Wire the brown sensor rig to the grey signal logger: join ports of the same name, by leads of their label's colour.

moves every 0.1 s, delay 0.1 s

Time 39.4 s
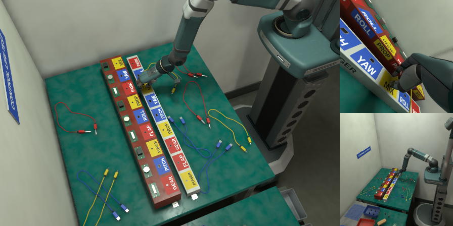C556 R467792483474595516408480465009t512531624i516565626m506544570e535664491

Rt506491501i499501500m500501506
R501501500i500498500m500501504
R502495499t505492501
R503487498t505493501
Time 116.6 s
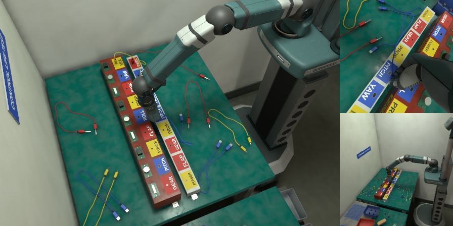C556 R479786445490578561530561427002t516535625i516559626m507544565e539678464

R496499498499497503500
R493499495497495505500
R495498496496493509500
R499498498495490512500
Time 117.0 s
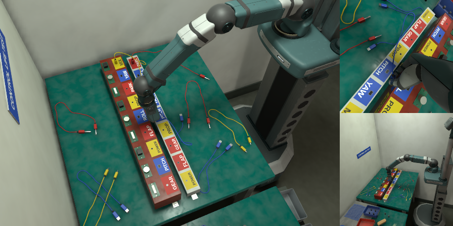C556 R477786443484579559531561427002t516535625i516559626m507544566e539677464

R500497499494489513500
R501498500495489513500
R501499500495489514500
R501499499496489514500
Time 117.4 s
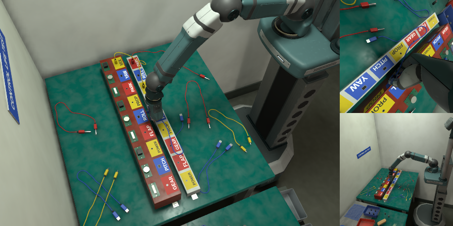C556 R476785443461579548531560426002t517536625i516559626m507544566e542665464

R501500499496489514500t499506498i501494498
R500500499497490513500
R500500499498494508500
hold
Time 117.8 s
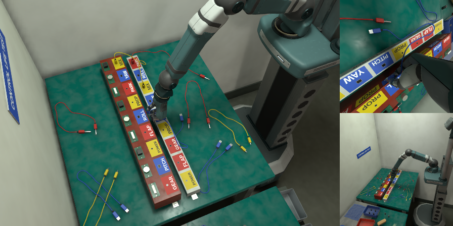C556 R476785442437570535530563428001t517536624i516560626m507544566e544658465

R499500500500499500500
hold
R500500500500500500500
Rt499507498i501492498
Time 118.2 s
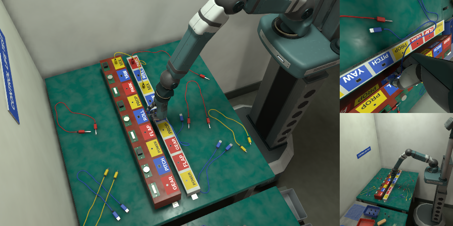C556 R475784442436569534530563428000t517536624i516560626m507544566e544658465

R499499500499502500500t499506498i501493498m500500499
R499496499496509500500
R498493499493515500500
R497492499493516500500t499507498
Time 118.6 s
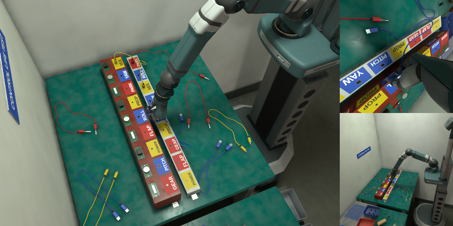C556 R476783442440571537523560423001t516536624i516559626m507544566e545657465

R496493499492516500500
R496494499492517500500
R496495499492517499500
R495495498492517499500
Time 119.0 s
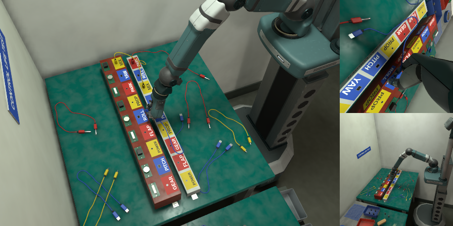C556 R474781441450576542502550414001t516536624i516559626m507544566e545655466

R495495498492516499500
R495496499492516500500
R494496499491516500500
R494496499491516499500
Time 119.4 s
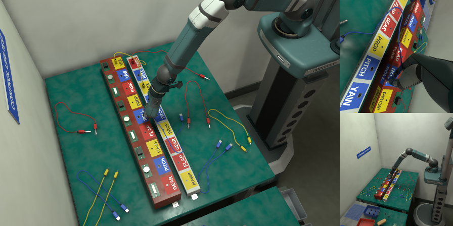C556 R472779441462582544480539410001t516536624i516559626m507544566e545655467

R494496499491516499500
R494496499491516499500
R495496499491516499500
R495496499491516499500
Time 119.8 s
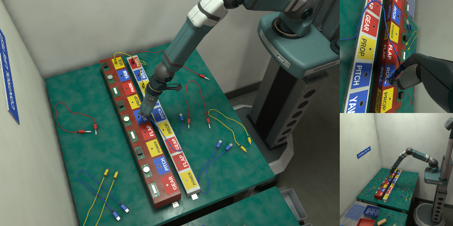C556 R470777440474588540459528413001t516536624i516559626m507544566e544655468

R494497500491516499500
R494498500490516499500
R495498499490516500500
R495498499490515500500
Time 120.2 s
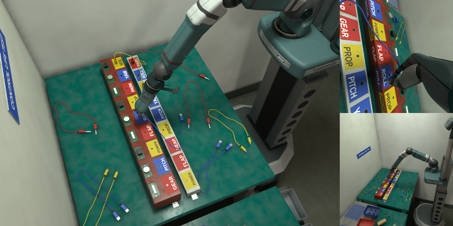C556 R468777440485594532438516423001t516536624i516559626m507544566e544655469

R495498500490515499500
R495499501490515499500
R495499501490515499500
R495500500490515499500
